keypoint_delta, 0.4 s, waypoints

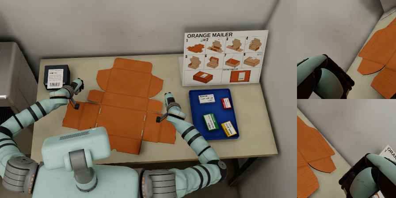R 129 1476 776, -4 94 34, -10 -34 93, 0, tips 17 37 68, 14 40 105, 5 37 63. L -293 1471 842, 14 94 31, -38 34 -86, 0, tips 17 -37 67, 15 -39 104, 5 -37 63. Base. Camera 1572, 2 88 47, 100 -3 0

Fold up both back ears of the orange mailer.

R497533502500500500500500500t501500501i500500500m500500500 L504535501500500501500499501t501500501i500501500m500500500
